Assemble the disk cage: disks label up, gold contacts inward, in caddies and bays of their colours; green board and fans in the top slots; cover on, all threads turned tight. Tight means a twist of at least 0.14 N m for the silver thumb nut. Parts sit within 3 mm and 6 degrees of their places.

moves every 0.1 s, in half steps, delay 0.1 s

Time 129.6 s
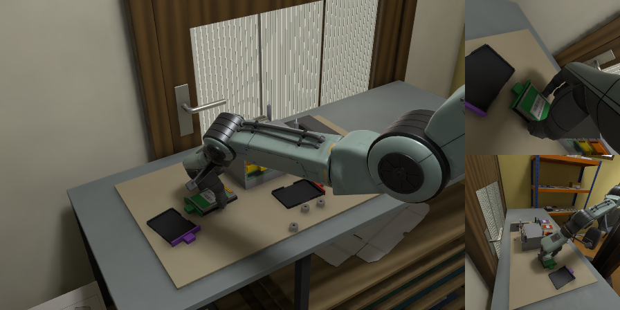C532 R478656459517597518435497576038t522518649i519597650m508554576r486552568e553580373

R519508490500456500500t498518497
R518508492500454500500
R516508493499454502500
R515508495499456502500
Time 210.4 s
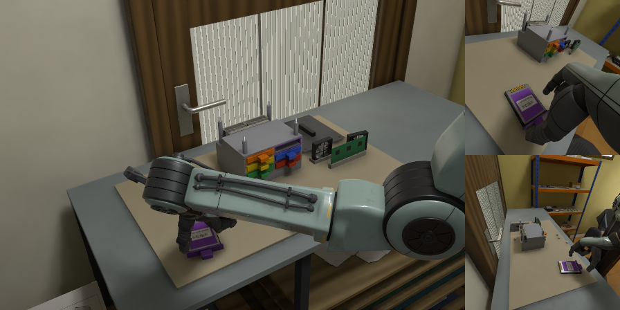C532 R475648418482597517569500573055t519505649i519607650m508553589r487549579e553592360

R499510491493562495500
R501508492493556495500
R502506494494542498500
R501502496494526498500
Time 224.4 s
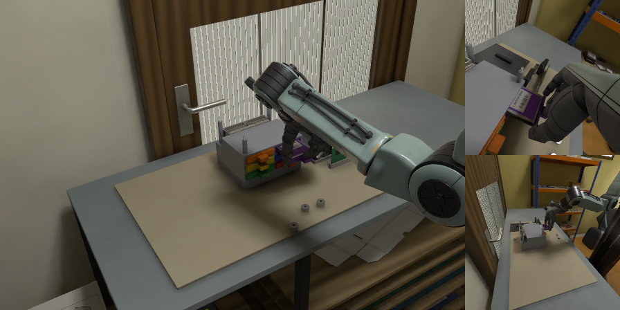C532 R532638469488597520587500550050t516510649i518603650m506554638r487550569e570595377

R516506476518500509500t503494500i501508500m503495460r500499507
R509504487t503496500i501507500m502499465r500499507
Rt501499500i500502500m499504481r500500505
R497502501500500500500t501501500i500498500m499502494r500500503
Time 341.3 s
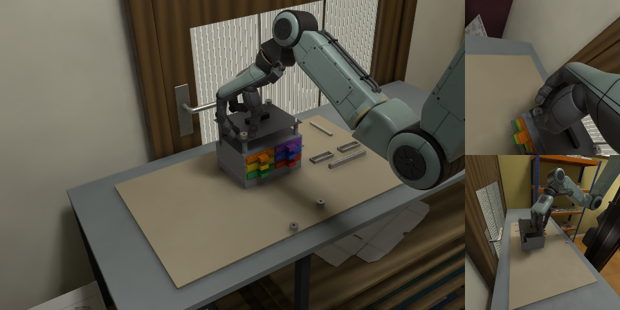C532 R496623471503600499407503537022t515533649i530574650m508574649r487548579e570597400

R508500469500490500500t505508499
R522500487500492500500t501503499
R528500506498492499500t499500500
R524500526498490499500
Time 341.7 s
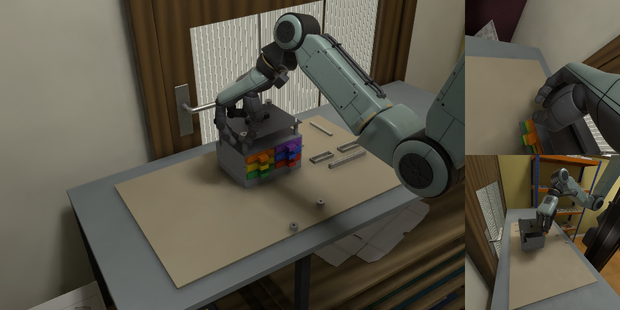C532 R497623465502600500405502530015t521540648i530574650m508574649r487548579e572598397

R518502541500492500500
R520502548500492500500t499499500m499493498
R515500544498492499500m500493498
R502502535501492498500m500498500
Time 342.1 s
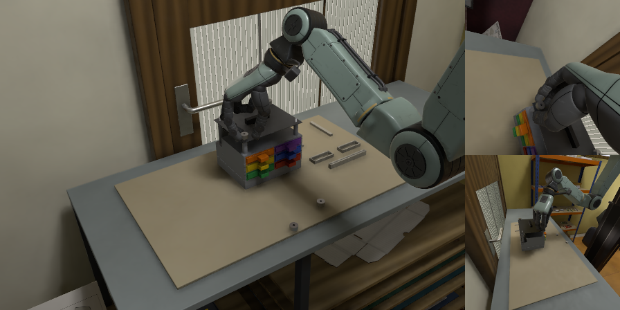C532 R500623472502600499403502523019t520539648i532579651m508575650r487548579e571597402

R486502518501492498500i499492498
R478500496500492500500i499494498m500501500
R476500480500492500500i500498499m500501500
R480500473500490500500i500501500r500500501
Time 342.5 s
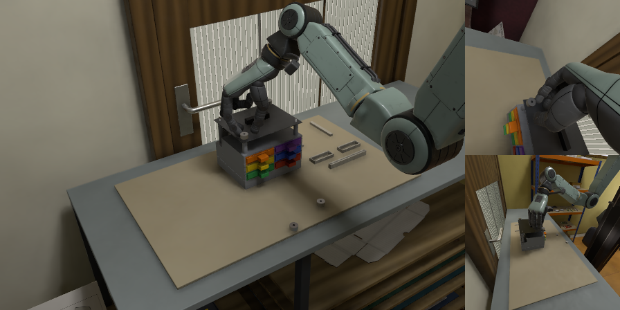C532 R499623476503600499401503517016t519538648i531573650m508573650r487548579e569595407

R487498472500490500500
R491500469500492500500t503502500
R494500466500492500500
R505500465500490500500t506507499
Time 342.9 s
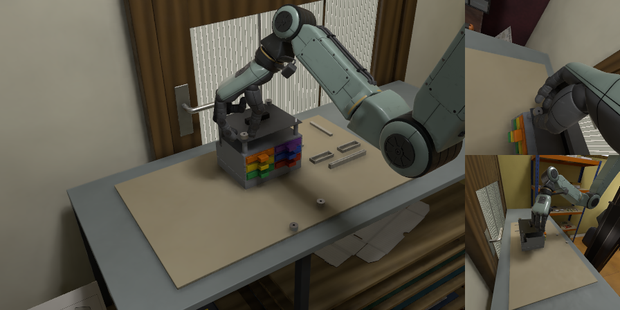C532 R496623471503600500401503510022t515533649i531574649m508574650r487548580e568595405

R515500472499490502500t505508499
R524500494499492502500t501502500
R525500514498492499500t499499500
R516498532498490499500
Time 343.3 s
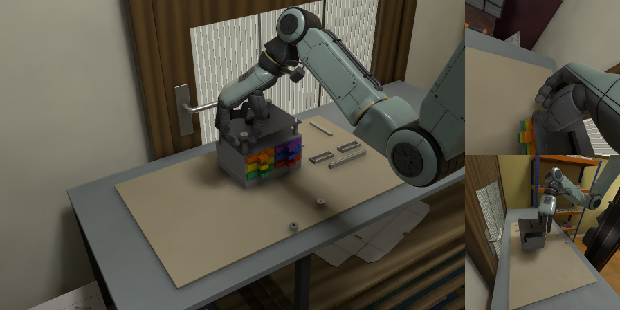C532 R498623465502600500400502503015t521540648i531574649m508574650r487548580e571597402

R508500546500490500500
R504502551501492498500m499493498
R504502546501492498500m499493498
R493500534500492500500i499495499m500498499
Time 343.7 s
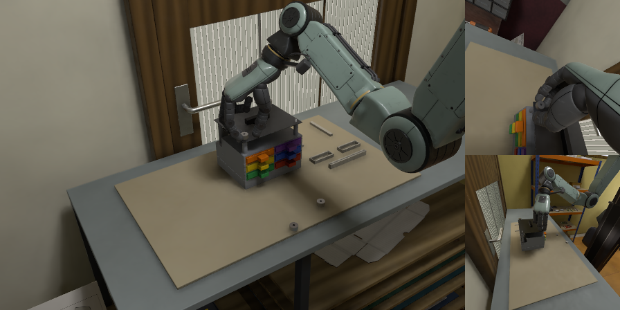C532 R500623473502600500400502495020t520538648i532579651m508575650r487548580e569594409

R482500512500492500500i499492499
R478500489500492500500i499493499m500501500
R482500474502490501500i500498500m500501501
R489500468502490501500i500501500
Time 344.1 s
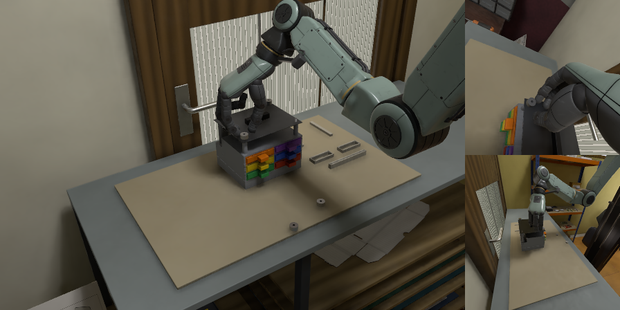C532 R497623476503600500401503489016t520538648i531573650m508573649r487548580e566591414

R495498468500492500500
R500500468498492499500
R505502465498490499500t504505500
R514500469500490500500t505507499
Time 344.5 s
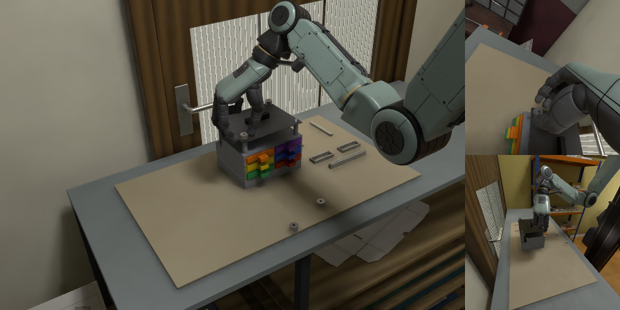C532 R496623470503600501402503482022t516533649i531574650m508574650r487548580e566593411

R521500478500490500500t504507499
R526500499500492500500t501502500
R520500521498492499500t499499500
R508500535498492499500
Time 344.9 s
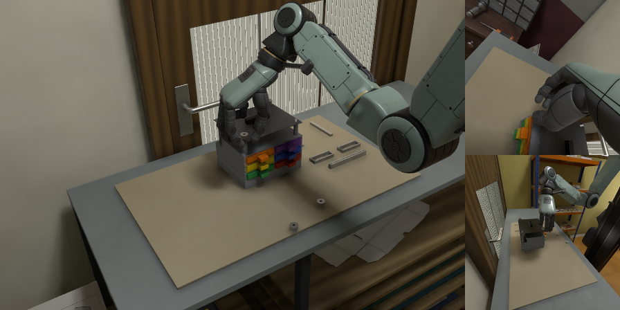C532 R500623465502600501403503475015t521540648i531574650m508574650r487548580e568594408

R495500545500492500500m500498499
R489502551500492500500m499493497
R488500547501492498500m499491497
R486500531503492499500m499490496
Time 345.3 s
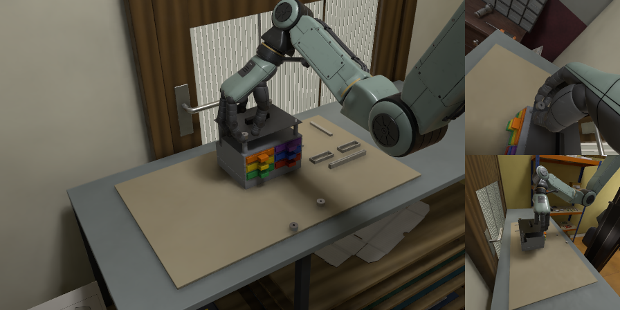C532 R499623473502600500405502468022t520538649i532577651m509581652r487548580e565590416

R484500513502492501500i499494499m499488496
R490500503i499495499m499487495
R496498500i500499500m499489496
Ri500501500m499489496
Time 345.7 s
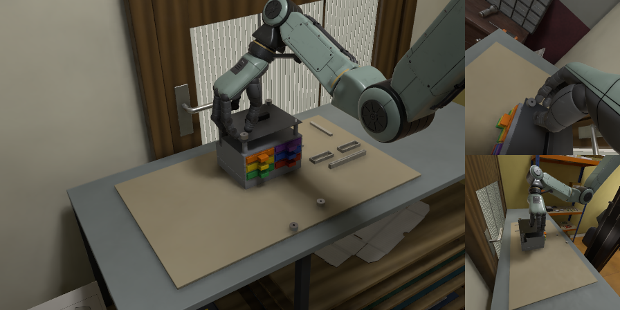C532 R496623476502600500407502462018t520538648i531573650m509577651r487548580e562587420

Rm499492497
Rm500503501
Rm500507502
Rm501506502
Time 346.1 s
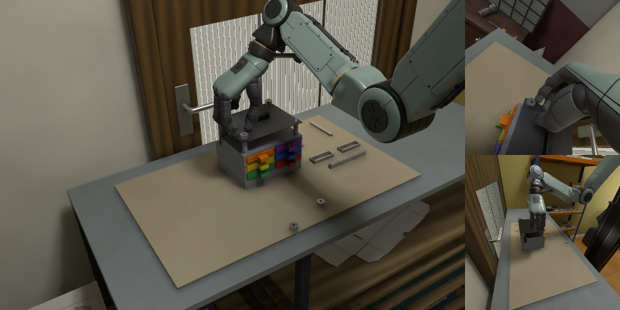C532 R496623477502600501407502463014t520538648i531574650m508568647r487548580e562587420

R498500499
Rm500501501
hold
hold
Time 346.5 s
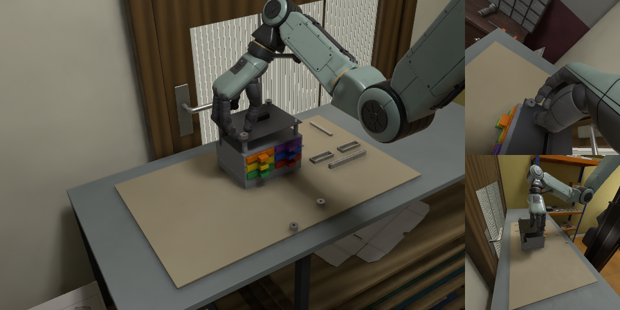C532 R496623477502600501407502463017t520538648i531574650m508574649r487548580e562587420

R497500486
R494500472
R498500467
R503500469
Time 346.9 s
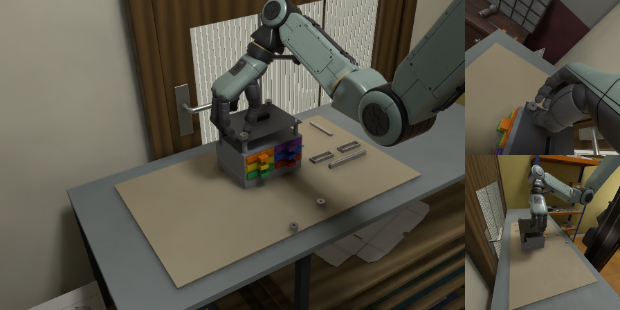C532 R495623474502600501407502463017t520538648i531574650m508574650r487548580e562588418

R506500468
R511502466t506505500
R519502469t508508499
R525500480t506509499
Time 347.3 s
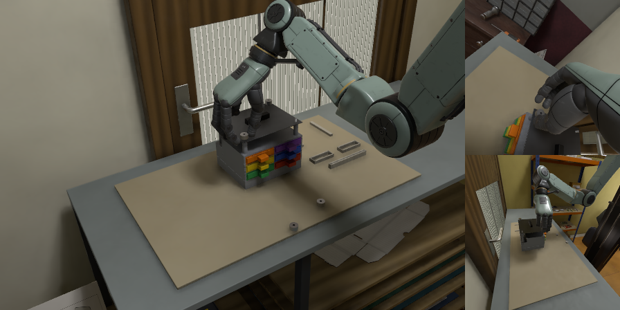C532 R497623468502600501407502463023t516532649i531574650m508574650r487548580e564591413

R523500502t501503499
R515502521t499500500
R503500536t498498500
R492500544
